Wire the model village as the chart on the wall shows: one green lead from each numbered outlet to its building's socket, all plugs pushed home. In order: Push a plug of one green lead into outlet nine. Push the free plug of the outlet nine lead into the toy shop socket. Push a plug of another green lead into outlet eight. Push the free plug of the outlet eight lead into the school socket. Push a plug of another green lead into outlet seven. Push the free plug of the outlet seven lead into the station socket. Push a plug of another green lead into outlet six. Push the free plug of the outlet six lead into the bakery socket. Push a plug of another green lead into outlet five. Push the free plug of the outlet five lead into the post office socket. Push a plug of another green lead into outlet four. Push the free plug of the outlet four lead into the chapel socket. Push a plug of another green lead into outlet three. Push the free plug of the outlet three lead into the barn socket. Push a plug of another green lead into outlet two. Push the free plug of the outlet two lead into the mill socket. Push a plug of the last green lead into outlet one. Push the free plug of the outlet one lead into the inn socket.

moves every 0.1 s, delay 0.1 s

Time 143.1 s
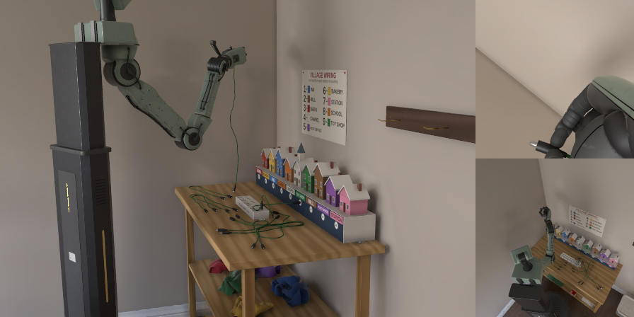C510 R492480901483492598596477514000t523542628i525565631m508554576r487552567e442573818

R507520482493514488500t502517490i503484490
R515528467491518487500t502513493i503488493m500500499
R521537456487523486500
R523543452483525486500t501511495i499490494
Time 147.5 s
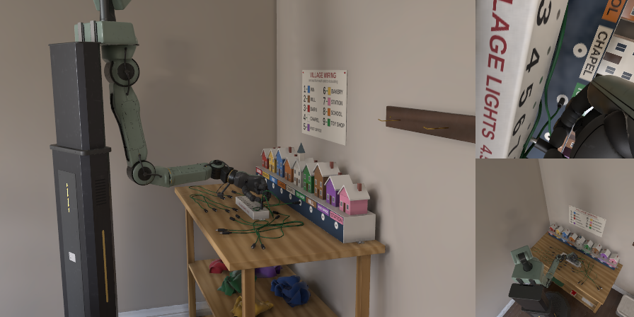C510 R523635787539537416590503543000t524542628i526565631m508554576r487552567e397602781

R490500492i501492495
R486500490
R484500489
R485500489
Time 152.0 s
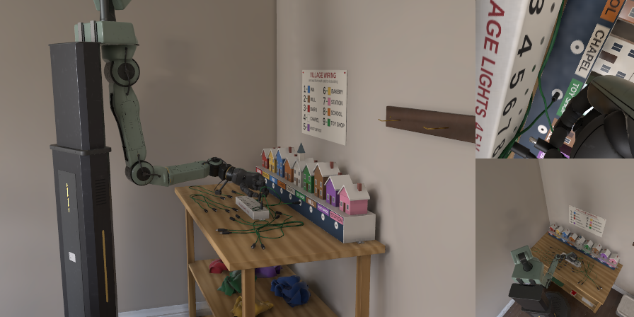C510 R521630786539531413590507543000t524542629i526565631m508554576r487552567e396602781

R500503500
R501506500
R501508500
R501509501
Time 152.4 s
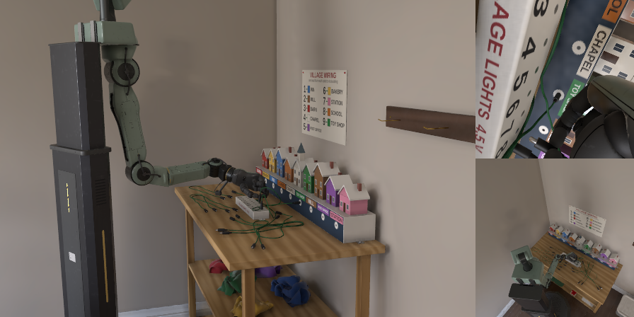C510 R521631786539531413590507543000t524542629i526565631m508554576r487552567e397602781

R501507501
R500505500
R500504500
R500504500
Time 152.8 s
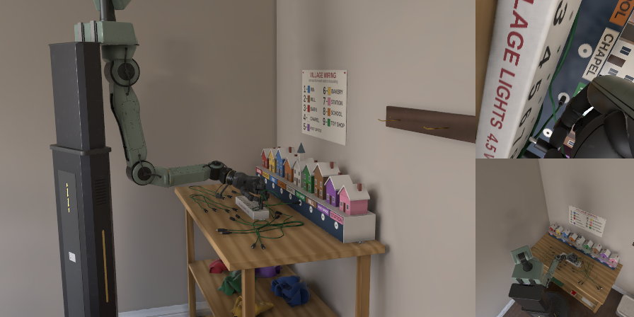C510 R521635786539531413590507543000t524542629i526565631m508554576r487552567e397602781

R499504500
R498504501
Rt501510495i501491494
R499503500t502512494i501489493
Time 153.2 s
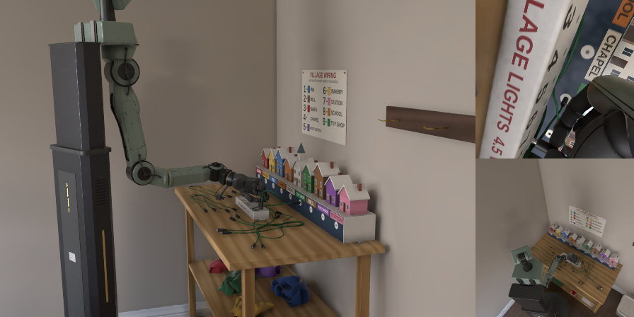C510 R521636787539531413590506543000t523542628i526566631m508554576r487552567e397602781

Rt502514493i502487492
Rt503515492i503486491
Rt503517491i503484490
Rt503519489i504482488
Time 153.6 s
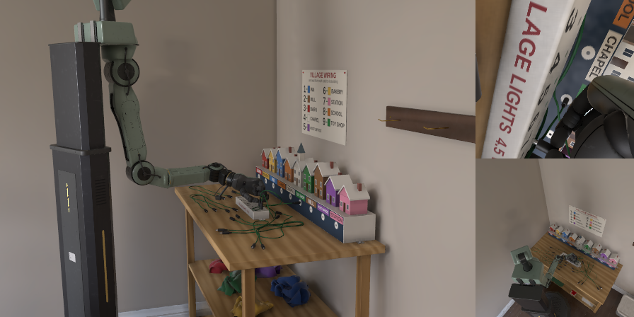C510 R521636787539531413590506543000t523542629i525566631m508554576r487552567e397602781

R499502500
R498503501
R498505501
R498507500
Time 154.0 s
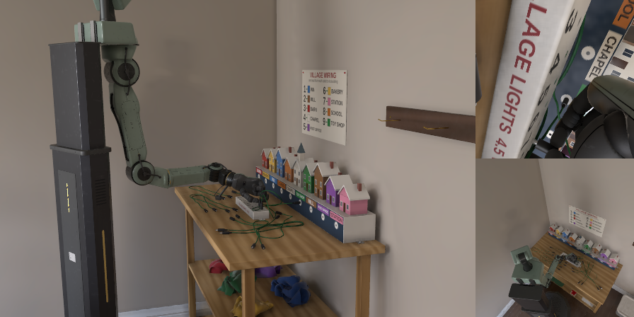C510 R520636787539531413590506543000t523542628i525566631m508554576r487552567e397602781

R498509500
R497510499
R498512498
R498513498
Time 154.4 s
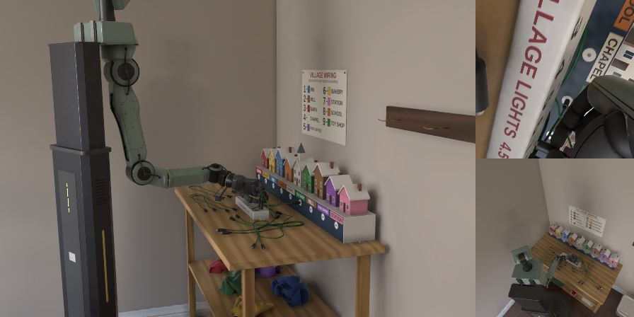C510 R520638787539531413590506543000t522542628i525566631m508554576r487552567e397602781

R498510498
hold
hold
R498504499t503514493i503485491
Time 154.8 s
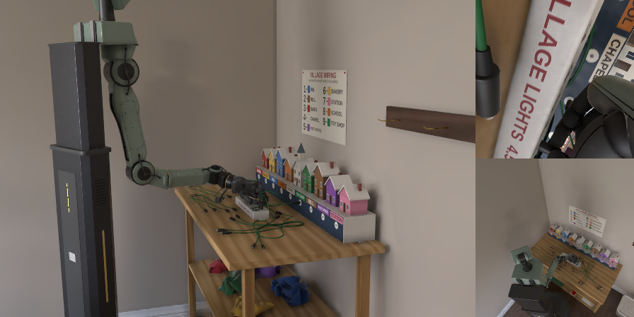C510 R520639787539531413590505543000t521542628i525566631m508554576r487552567e397602781

R498501499t501505498i501495497
R498500498t500499500i499500500
Ri500501500
Rt500499500i500501500
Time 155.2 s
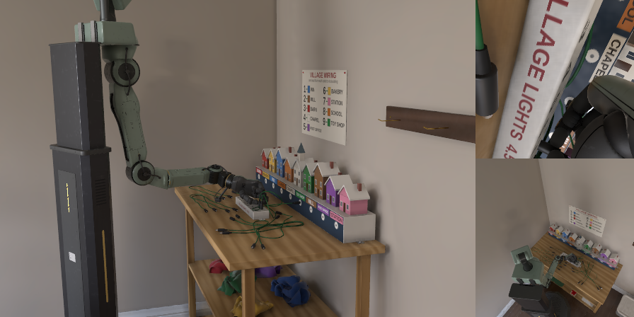C510 R520638787539531413590506543000t521542629i524567632m508554576r487552567e396602781

R499500500t500498500i500501500
R499500502t500496500i500503500
R497498506t500493500i499508499m500499504r500498504
R492493516t501492501i499511499m500498508r500498506
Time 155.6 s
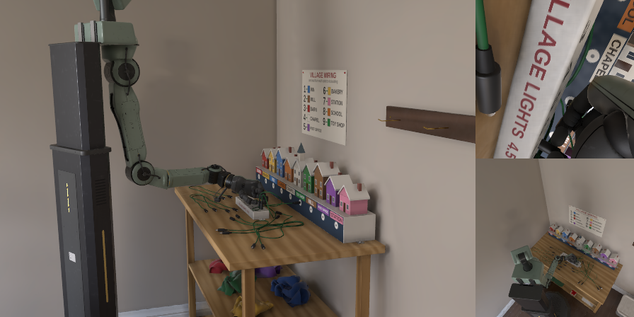C510 R519638788539531413590507543004t521539628i524570632m508554576r487552567e396602781

R488488527501500501500t501495500i499507499m500498509r500499506
R485481539506501503500t501499500m500499508r500499507
R483477548513501506500t501502500m500500506r500499506
R484482553521501509500r500498505
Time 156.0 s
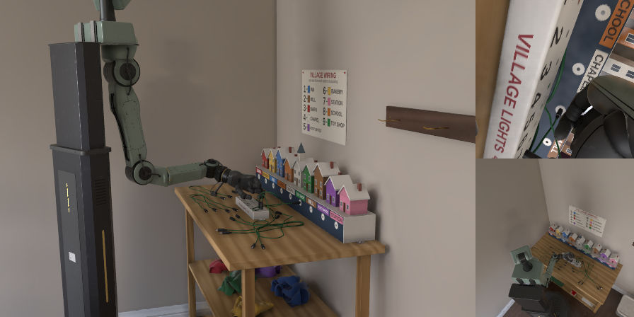C510 R514632802538538415590506543013t522533629i523578631m508552586r487550576e397601784

R486491553527502512500
R489497550530502514500
R491499546531502514500m500500501r500500501
R492499542531502514500
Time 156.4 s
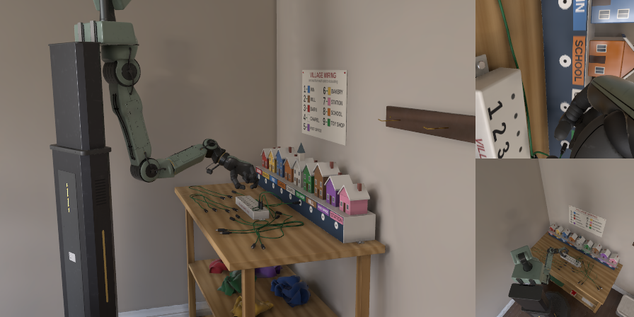C510 R508630825527573438590504543011t522535629i523578631m508552589r487548579e403600790

R492500540531502514500
R492501540531502514500
R492502540531502514500
R492502541532503513500
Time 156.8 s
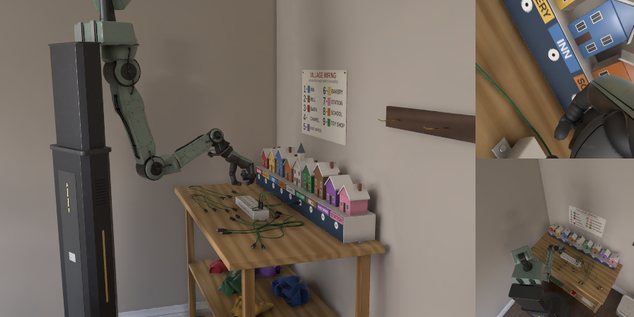C510 R503632845508597477591503542011t522535629i523578631m508552590r487548580e408599791

R491504542532503513500
R490506546531502514500
R490509547530502513500
R491516542525502510500
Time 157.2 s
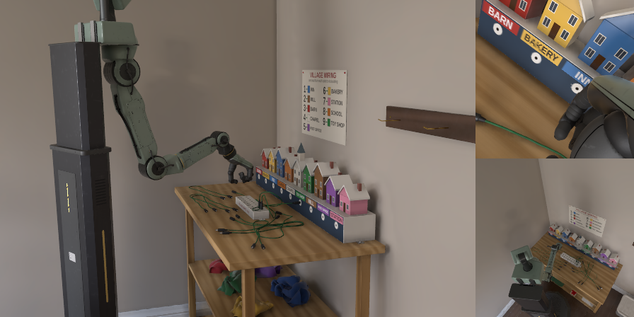C510 R498634866489597522592501540011t522535629i523578631m508552590r487548580e409598791

R492521533518501507500
R495518518510501504500
R499511505505501501500
R500505500
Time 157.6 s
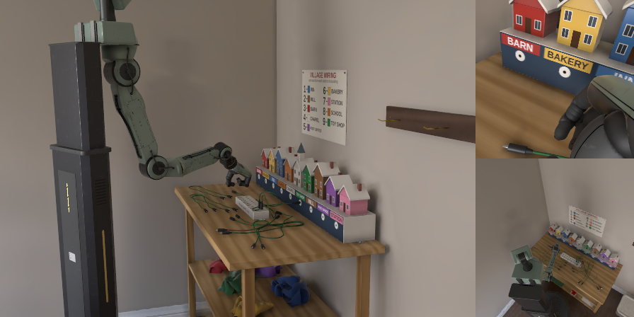C510 R495641879481589542592501539011t522535629i523578631m508552590r487548580e409598791

hold
hold
R499502507
R498505514
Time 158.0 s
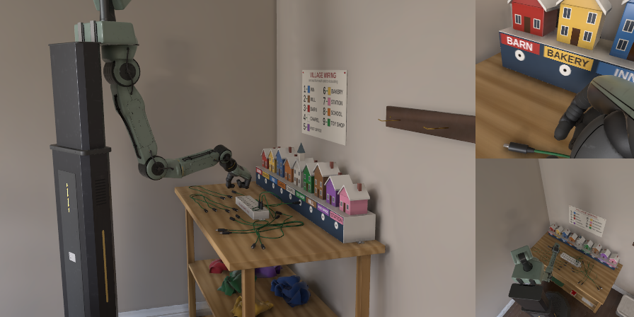C510 R495642879481588543592500539011t522535629i523578631m508552590r487548580e409598791

R496510521
R494514526500501499500
R495516520
R497518510
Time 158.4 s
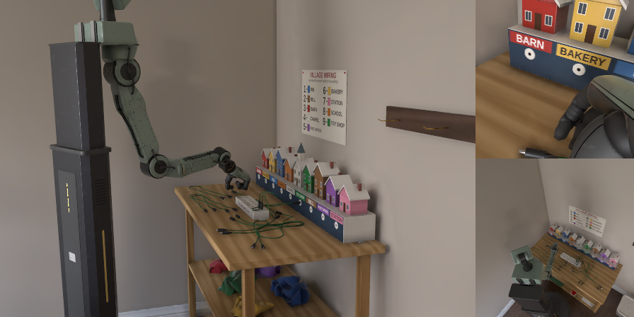C510 R493647889482588543592500539011t522535629i523578631m508552590r487548580e410597795

R499513503
R500507501
R500503500
R500501500
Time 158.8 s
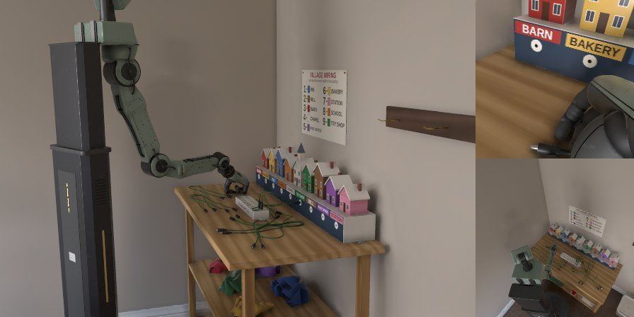C510 R493652890482588544592500538011t523535629i523578631m508552590r487548580e411597796

R500501500
Rt500499500
Rt499501500i500498500
R500501500t500504500i501495500
R500502500
Ri501495500
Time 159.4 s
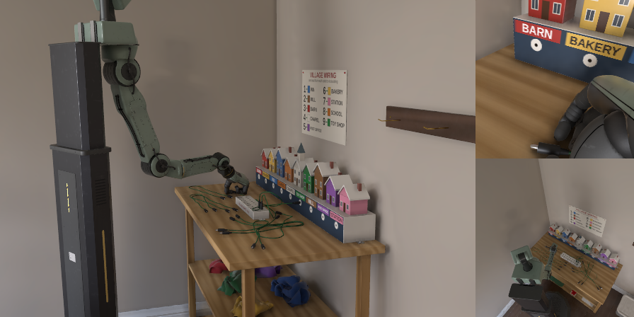C510 R493652890482588544592500538008t523537629i524575631m508552590r487548580e411597796

Rt499502500i500495500
Ri500495500
Rt499502500i500495500
Rt499503500i501495500
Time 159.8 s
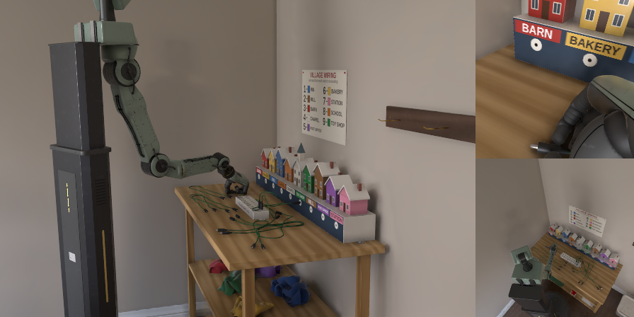C510 R493652890482588544592500538002t523539628i524569631m508552590r487548580e411597796

Rt499504500i501495500
Rt500503499i501497498
Rt501511495i502489494m500500497r500500497
Rt501518491i503483489m500499496r500500496
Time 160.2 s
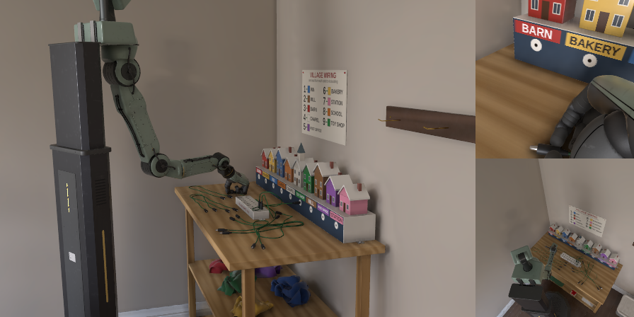C510 R493652890482588544592500538000t523541629i525566631m508552590r487548580e411597796

Rt502520490i504482489
Rm500500496r500500496
Rm500500496
Ri504482488m500500496r500500497
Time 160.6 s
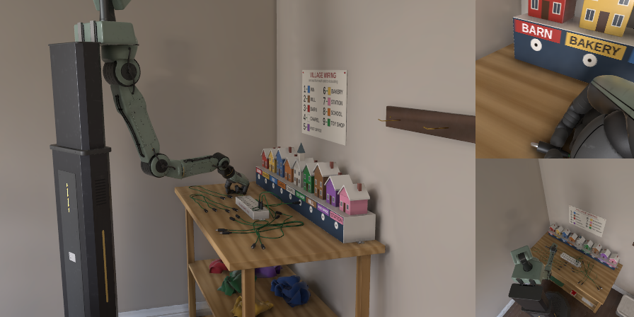C510 R493652890482588544592499538000t523542628i525565631m508552584r487548575e411597796

Rm500500496r500501497
R500501500
R500498500m500500496r500501497
R500494500
